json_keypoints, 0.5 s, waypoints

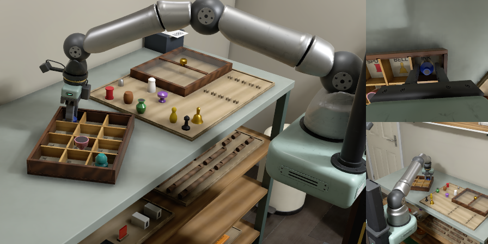R 690 325 32, 7 5 -100, 50 -86 -1, 40. Camera -344 1392 834, 46 -75 -47, -83 -56 8
{"arm": {"points": [680.9, 319.0, 151.6, 674.5, 351.0, 32.2, 704.8, 298.8, 31.9]}}

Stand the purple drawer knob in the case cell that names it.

{"arm": {"points": [666.1, 269.5, 208.5, 658.7, 300.2, 88.9, 688.1, 247.5, 88.8]}}
